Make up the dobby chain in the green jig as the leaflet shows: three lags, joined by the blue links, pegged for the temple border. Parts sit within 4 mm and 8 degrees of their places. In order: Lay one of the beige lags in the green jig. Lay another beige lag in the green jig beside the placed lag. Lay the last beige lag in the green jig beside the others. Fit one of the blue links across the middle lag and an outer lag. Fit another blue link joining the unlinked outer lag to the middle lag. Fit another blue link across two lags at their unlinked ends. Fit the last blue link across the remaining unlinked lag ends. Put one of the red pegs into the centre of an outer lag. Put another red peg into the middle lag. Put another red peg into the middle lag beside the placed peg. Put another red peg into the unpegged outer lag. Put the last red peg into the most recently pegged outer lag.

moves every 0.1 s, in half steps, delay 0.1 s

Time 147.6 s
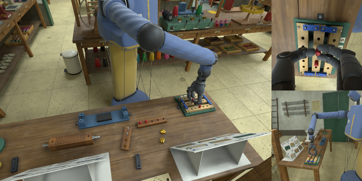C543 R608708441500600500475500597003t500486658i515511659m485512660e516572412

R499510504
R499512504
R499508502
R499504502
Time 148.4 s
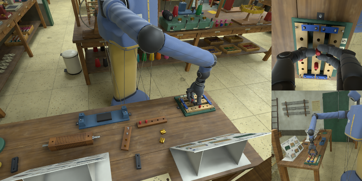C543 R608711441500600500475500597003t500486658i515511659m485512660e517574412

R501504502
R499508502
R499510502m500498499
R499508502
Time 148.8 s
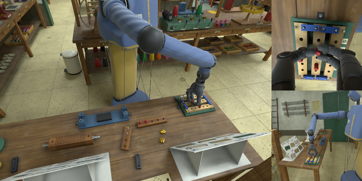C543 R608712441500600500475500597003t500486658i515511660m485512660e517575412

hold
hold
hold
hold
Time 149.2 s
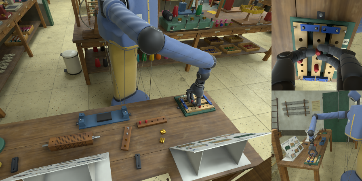C543 R608713441500600500475500597003t500486658i515511660m485512660e517576412

Rt500500499i500501500m500501500
Rt500497500i500505500m500504500
Rt500495500i500507500m500506500
Rt500495501i500507500m500506500
R501498502i500504500
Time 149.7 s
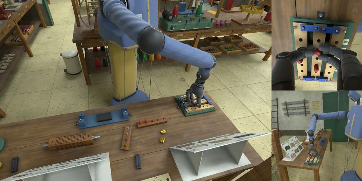C543 R608713441500600500475500597009t500483658i515515660m485515660e517576412

hold
hold
R499494504t500499500i500501500m500501500
R499480504
R499460502
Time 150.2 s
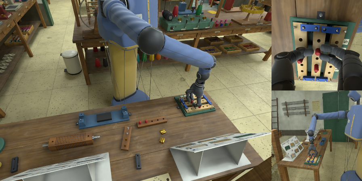C543 R608713441500600500475500597016t500480659i515519660m485519660e517576412

R494444498e492460498
R483436495e483454495
R456438480
R428450468
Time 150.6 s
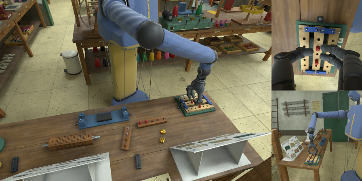C543 R607703440501600500475500597017t500479659i515519660m485520660e514568411

R410462458
R403476456
R403486456e406488473
R405490454e406488478
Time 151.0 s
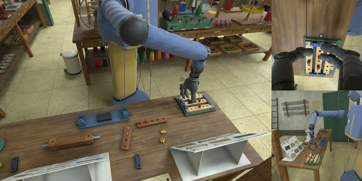C543 R589695432501600500475500597018t500479659i515519660m485520660e495562404

R405492454e403490481
R402496458499500502500e404494487
R403494456
R403498456
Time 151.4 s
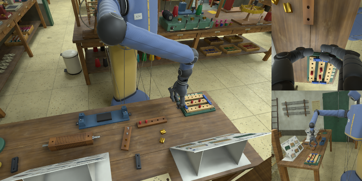C543 R569693422501600500475500597018t500479659i515519660m485520660e474559400

R405498454
R403504454e402500499
R403506456e407504503
R405508456e404504506
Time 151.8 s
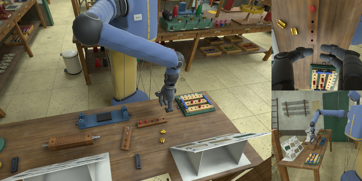C543 R547694412501600500475500597018t500479659i515519660m485520660e451559399

R407516457
R412520459
R427526465
R445530475
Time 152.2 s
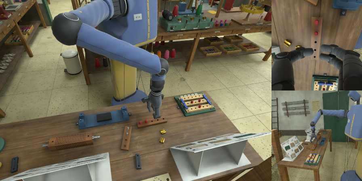C543 R528698402501600500475500597018t500479659i515519660m485520660e432561401

R469530486
R485524495e494510500
R496512501
hold
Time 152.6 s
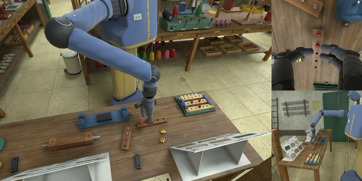C543 R520704398500600500475500597018t500479659i515519660m485520660e426564402

R499498504
hold
R501500502
R503514503e501526498
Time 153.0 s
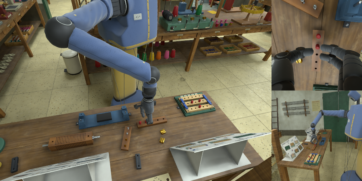C543 R519705398500600500475500597018t500479659i515519660m485520660e426564402

R505530504e499546498
R501538502e501546498
R502536501
R501528502
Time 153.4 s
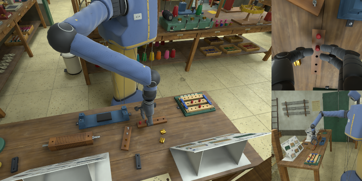C543 R520711398500600500475500597018t500479659i515519660m485520660e426571401

R501520504
R499510502
hold
hold
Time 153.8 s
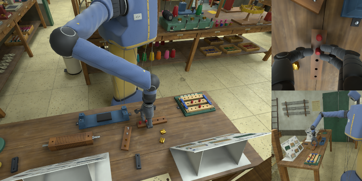C543 R520716398500600500475500597018t500479659i515519660m485520660e427574401

hold
Rt500505500i500495500m500495500
hold
Rt500505500i500495500m500495500
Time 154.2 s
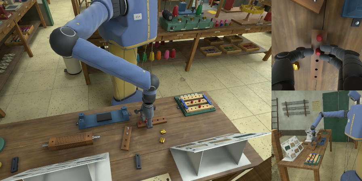C543 R520716398500600500475500597013t500482659i515517660m485517660e427574401

Rt500504500i500495500m500495500
Rt500503500i500495500m500495500
Rt500499500i500495500m500495500
Rt500500499i500500499m500499499
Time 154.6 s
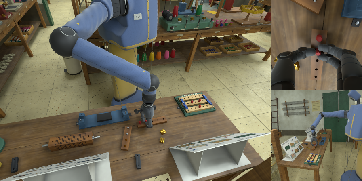C543 R520716398500600500475500597004t500486659i515512660m485512661e427574401

Rt500501498i500500498
R501492502i500500499
R501482502t500503499i500498500m500498499
R501470502i500498500
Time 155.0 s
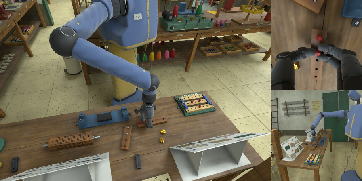C543 R520715398500600500475500597004t500485658i515512659m485512660e427574401

R499460504
R499458504
R501464502
R501476502
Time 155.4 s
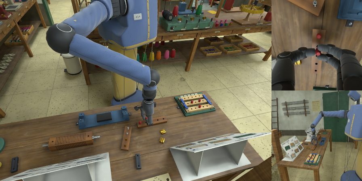C543 R520708398501600500475500597003t500486658i515511660m485512660e425571402

hold
R501494502
hold
hold
R508478507
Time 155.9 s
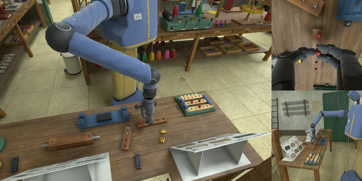C543 R520706398500600500475500597003t500486658i515511660m485512660e424569402

R523462515e520482498
R549454532499498502500e542478492
R572460545e569482487
R591466553500496500500e581486487
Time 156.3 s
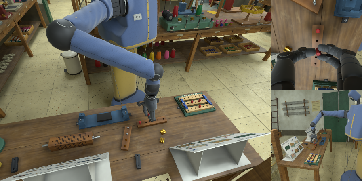C543 R525700401500600500475500597003t500486658i515511660m485512660e429566401

R596476556502496501500e593492489
R597484559502496501500e595498491
R596486556500496500500e600500495
R597488559500494500500e603502498
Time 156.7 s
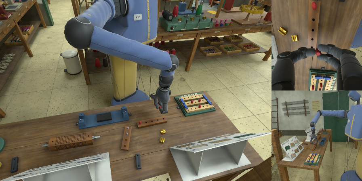C543 R544695412500600500472500596003t500486658i515511660m485512660e448563399

R599490559e602504502
R597494559501496498500e600506508
R597496559501494498500
R596494556
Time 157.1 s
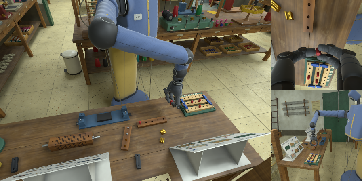C543 R565694424499600500469499595003t500486658i515511660m485512660e471563399

R597496559500496500500
R597500559500494500500e606508524
R597502559e603508527
R596502556501496498500e596512529
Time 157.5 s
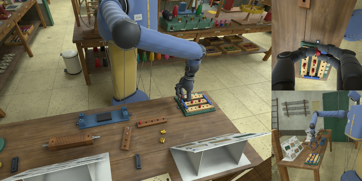C543 R586694436499600501465499594003t500486658i515511660m485512660e493564404

R595504558501496498500
R593510558501496498500
R595514558500494500500
R592518553
